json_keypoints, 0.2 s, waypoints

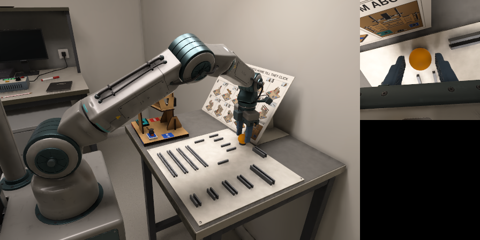R 701 88 904, 0 0 -100, -14 -99 0, 52. Base. Camera 123 -554 1370, 38 82 -43, 90 -43 -1
{"arm": {"points": [701.1, 88.3, 1024.2, 705.7, 123.6, 904.1, 695.7, 52.7, 904.2]}, "base": [0.0, 0.0, 0.000]}

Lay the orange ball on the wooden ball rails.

{"arm": {"points": [698.8, 87.6, 1015.4, 705.2, 122.7, 895.3, 695.2, 51.8, 895.4]}}
